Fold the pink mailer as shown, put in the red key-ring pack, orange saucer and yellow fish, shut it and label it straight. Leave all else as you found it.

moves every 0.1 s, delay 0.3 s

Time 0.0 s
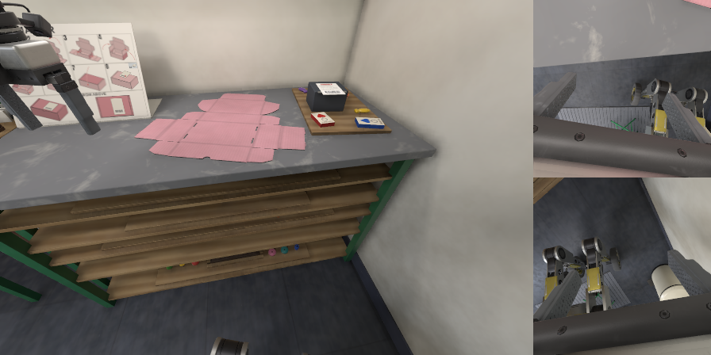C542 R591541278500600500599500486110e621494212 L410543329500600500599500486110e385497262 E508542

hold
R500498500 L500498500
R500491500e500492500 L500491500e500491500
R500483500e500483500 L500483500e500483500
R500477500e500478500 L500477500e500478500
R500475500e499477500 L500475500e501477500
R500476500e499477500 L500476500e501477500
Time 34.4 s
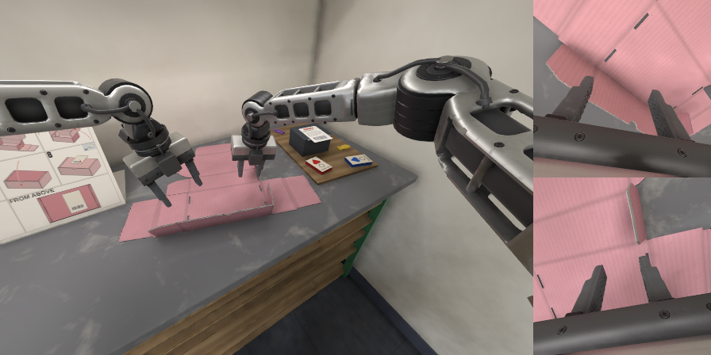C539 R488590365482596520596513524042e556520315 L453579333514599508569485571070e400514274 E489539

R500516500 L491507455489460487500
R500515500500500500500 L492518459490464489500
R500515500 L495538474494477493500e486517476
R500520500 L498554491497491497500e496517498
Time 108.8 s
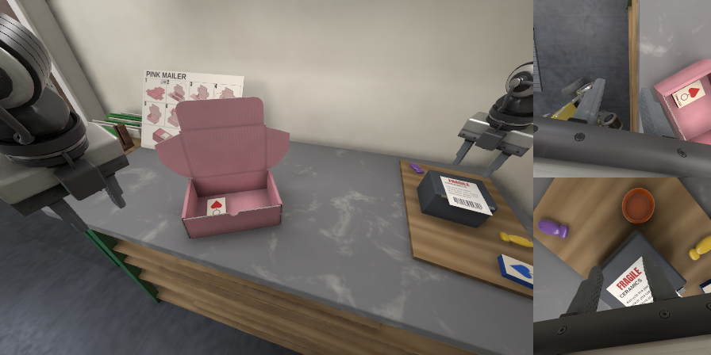C539 R631575350515598509553500415051e622524273 L437559299481598512552500585044e385513257 E489539

R541528502500496500500
R525540502
R511546501
R503542500
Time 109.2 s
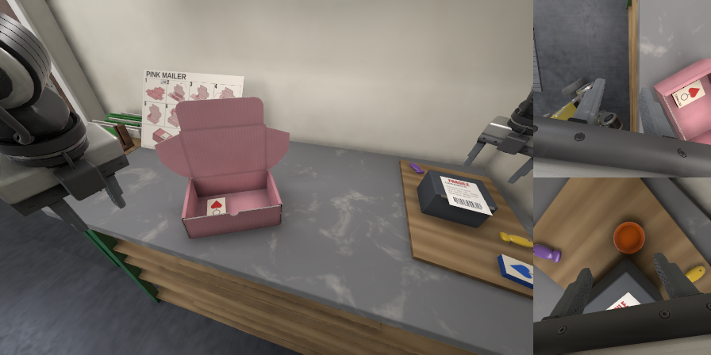C539 R647579351514599510557500418078e621524275 L437559299481598512552500585044e385513257 E489539

R500531499
R499518500
R499507500500499500471
hold
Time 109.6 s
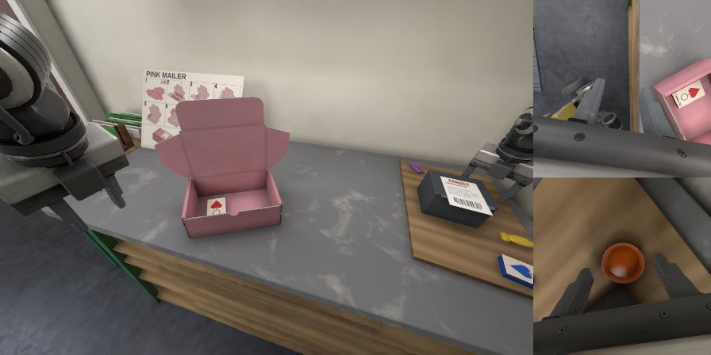C539 R652595351514599510558500419078e620529279 L437559299481598512552500585044e385513257 E489539

hold
hold
hold
R500500500500500500493
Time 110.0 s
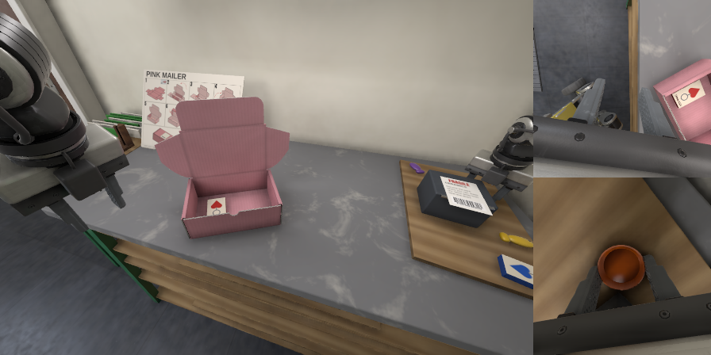C539 R652600351514599510559500419054e619530280 L437559299481598512552500585044e385513257 E489539

R500500500500500500504
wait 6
R501499500
hold
hold
R500497500
R501485500
R502469501
R502452501
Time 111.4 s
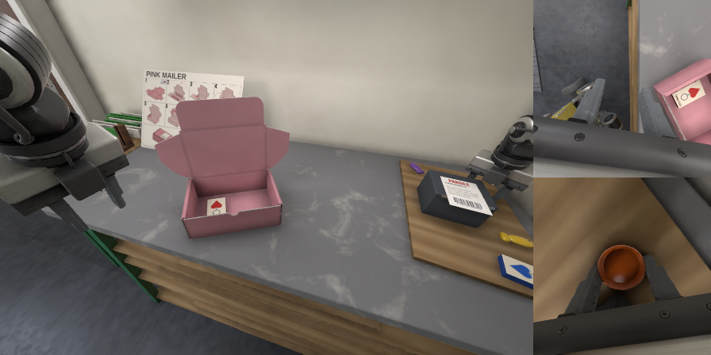C539 R652599351514599510559500419054e619530280 L437559299481598512552500585044e385513257 E489539

R498443500500501500500
R480452498500502500500
R459469497500503500500
R445485497500504500500
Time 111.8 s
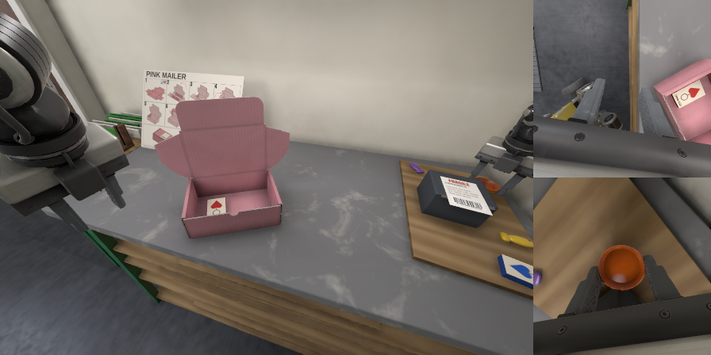C539 R652590351514599510559500419054e620527278 L437559299481598512552500585044e385513257 E489539

R438495496500505500500
R435501496499505500500
R434502496499505501500e497494504
R433501496499505501500
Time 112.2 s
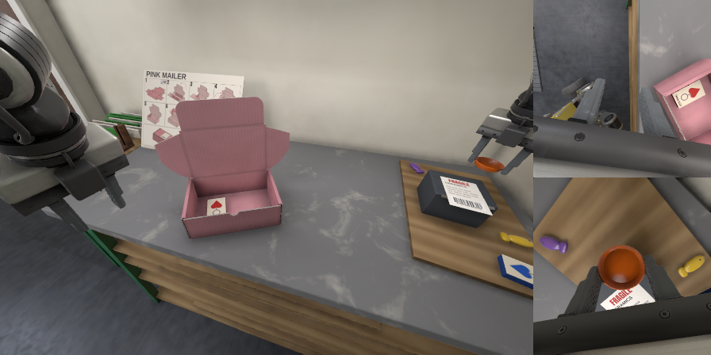C539 R641572351514598510556500417054e622524273 L437559299481598512552500585044e385513257 E489539

R434501496500506501500
R434502496500505501500
R434501496500505501500
R434501496499505501500e480484525
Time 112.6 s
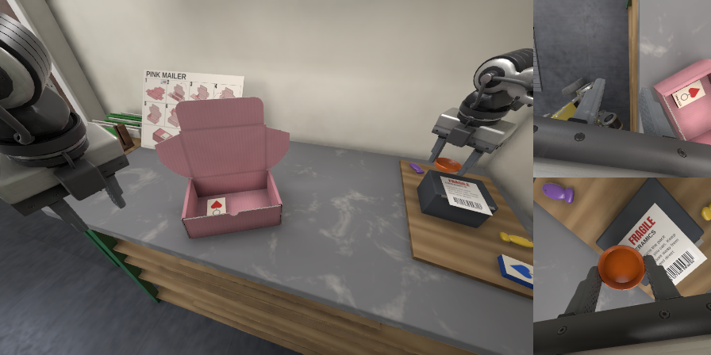C539 R610572349516598509549500413054e621523275 L437559299481598512552500585044e385513257 E489539

R434501496500505501500
R435500496500505500500
R435500496500505500500
R435500496500505501500e463486529
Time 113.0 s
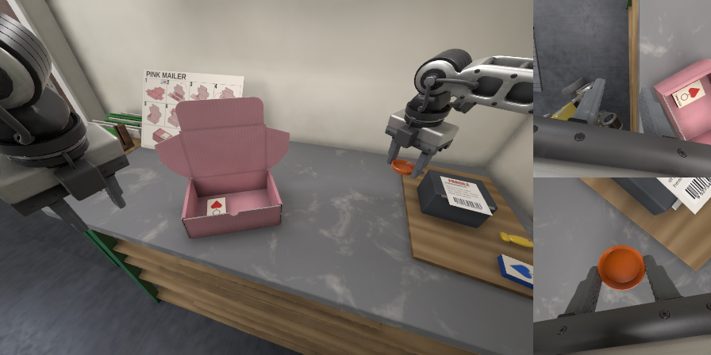C539 R582572347516598507542500409054e615518284 L437559299481598512552500585044e385513257 E489539

R435500496500505501500e459487528
R436500496500505501500e456490526
R435500496500505500500e451492524
R435500496500505500500e448494521
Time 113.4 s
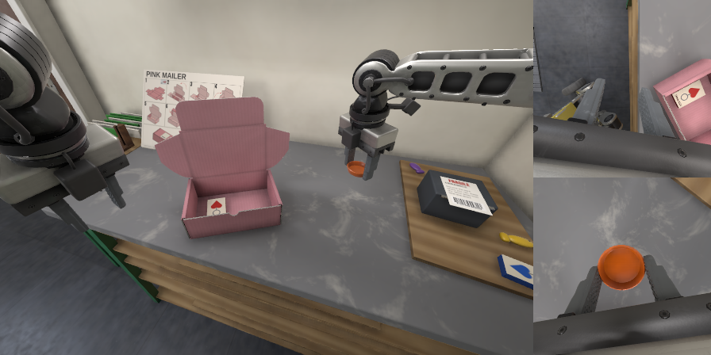C539 R557572345517598506536500407054e601512297 L437559299481598512552500585044e385513257 E489539

R435500496500505501500e446497518
R436500497500505501500e445500514
R438504497500505500500e444503510
R450521497501504500500
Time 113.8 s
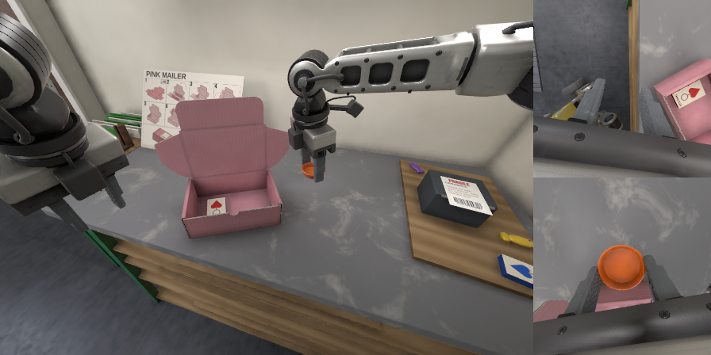C539 R526572343517598505528500404054e579508308 L437559299481598512552500585044e385513257 E489539

R466540498501503501500
R484555500
R495559500
R500548500
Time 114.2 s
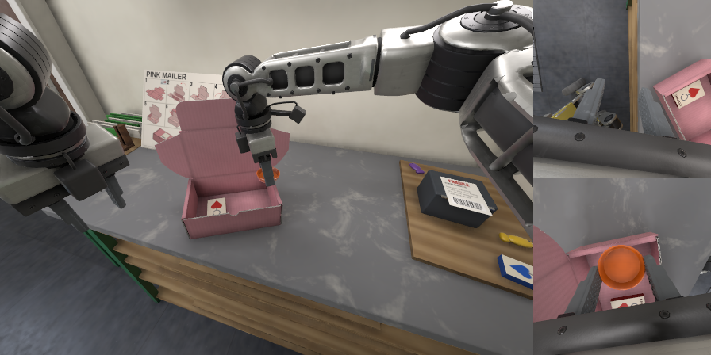C539 R502574342517598503521499402054e556510312 L437559299481598512552500585044e386513257 E489539

R501530500
R501513500
hold
hold
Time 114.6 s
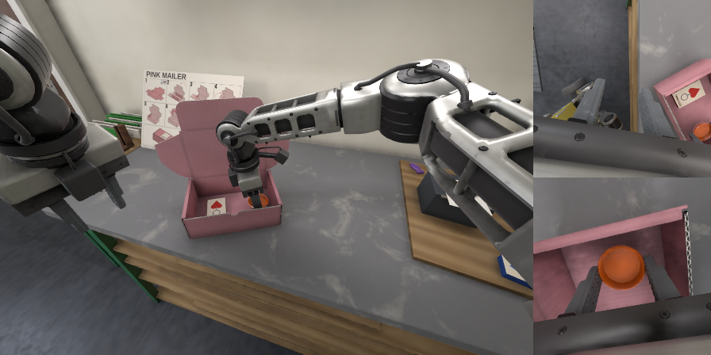C539 R495598341517599503519500402054e550522315 L437560299481598512552500585044e385513257 E489539

hold
R500500500
R500500500500500500511
hold
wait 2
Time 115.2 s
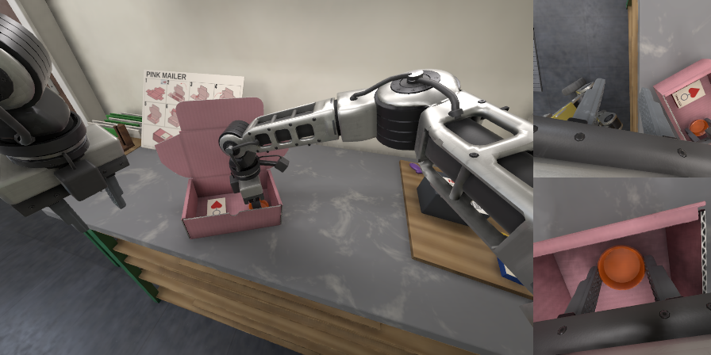C539 R496602341517599504519500402054e550524315 L437560299481598512552500585044e385513257 E489539

R500492500
R500479500
R500462500
R500447500
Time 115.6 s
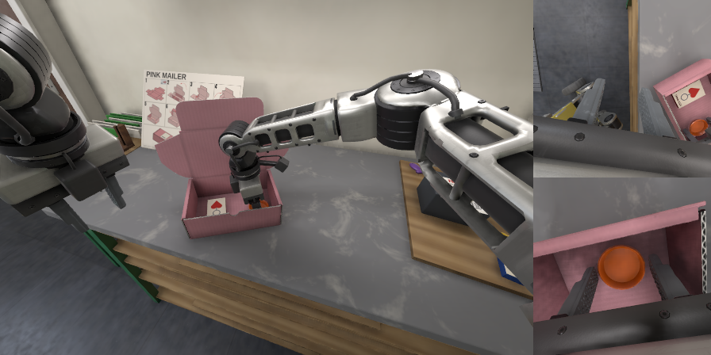C539 R496602341517599504519500402065e550524315 L437560299481598512552500585044e385513257 E489539

R501438500e503468493
R502436500e502467491
R515448498499501499483
R537468494
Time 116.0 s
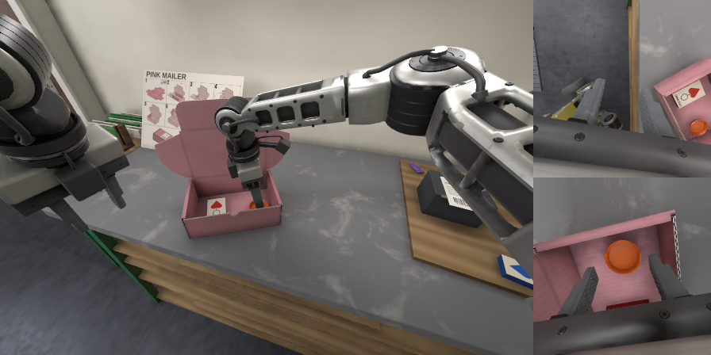C539 R496587341516599504519501402065e552516314 L437560299481598512552500585044e385513257 E489539

R555487491500502500500
R562498490
R563504489500503500500
R564506489499503500500e557504479
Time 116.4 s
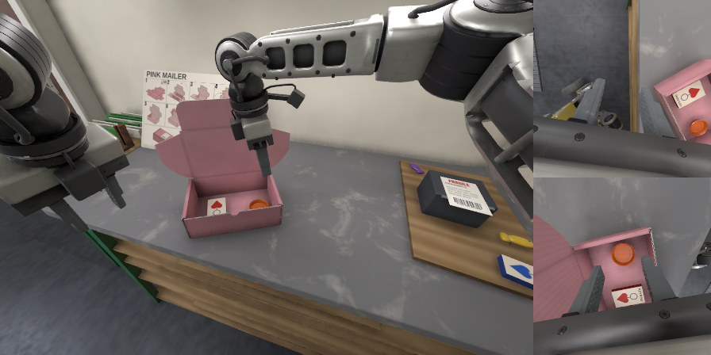C539 R503565340517598503519500402048e560505310 L437559299482598512552500585044e386513257 E489539

R564506490499503500500
R564505489
R563506489500503499500
R562505489500504499500
